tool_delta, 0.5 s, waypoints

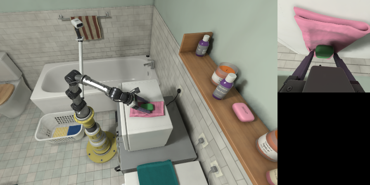R 57 730 490, 74 66 10, -12 -1 99, 65. Camera 1953, 0 77 64, 100 -1 0

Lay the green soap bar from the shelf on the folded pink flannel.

R482500445500500500509
